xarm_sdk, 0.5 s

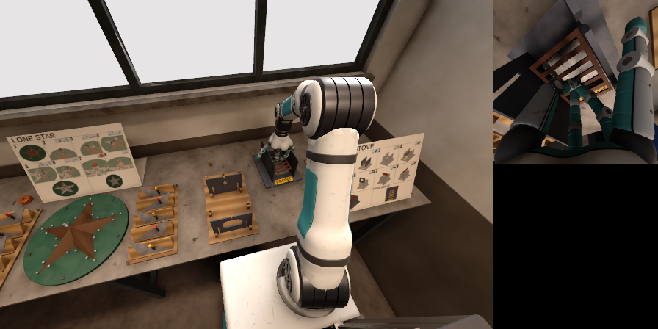R 576 -120 87, -3 0 -100, -100 -7 3, 1, tips 0 -10 148, 100 -33 140, 6 6 146, -6 5 149, -91 -29 145. Base. Camera 18 168 750, 63 -15 -76, -23 -97 0
arm.set_servo_cartesian([575.8, -119.8, 87.4, 178.5, 0.1, -86.0])
arm.set_gripper_position(5)
arm.move_thumb(0.0, -10.0, 148.0)
arm.move_index(100.0, -32.6, 139.9)
arm.move_middle(5.7, 5.5, 146.4)
arm.move_ring(-5.6, 5.0, 149.2)
arm.move_little(-91.4, -29.2, 144.6)
base.move(0.0, 0.0, 0.0)

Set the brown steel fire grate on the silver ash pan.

arm.set_servo_cartesian([575.9, -119.8, 87.2, 178.5, 0.4, -86.0])
arm.set_gripper_position(51)
arm.move_thumb(0.0, -15.4, 146.8)
arm.move_index(101.9, -33.0, 138.7)
arm.move_middle(8.6, 10.3, 146.0)
arm.move_ring(-9.2, 10.7, 147.0)
arm.move_little(-94.8, -30.2, 142.7)
base.move(-0.1, 0.0, 0.0)
